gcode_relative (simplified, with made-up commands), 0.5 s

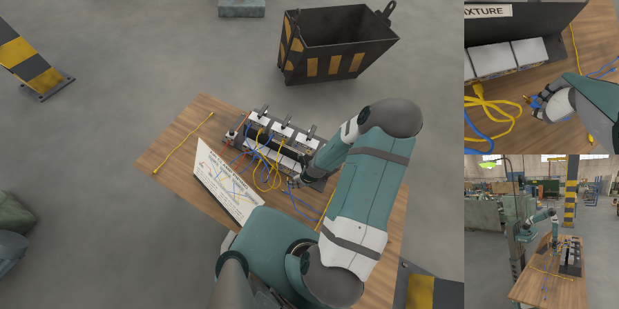R 383 109 937, -35 50 -79, 41 -68 -61, 8, tips 15 34 124, 21 59 125, 5 56 125. Base. Head 34 63. Camera -7 207 1812, 38 25 -89, 55 -83 0

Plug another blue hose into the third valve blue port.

G91 G1 X25.9 Y53.7 Z-47.6 A-3.9 B1.0 C-31.6 S0.0
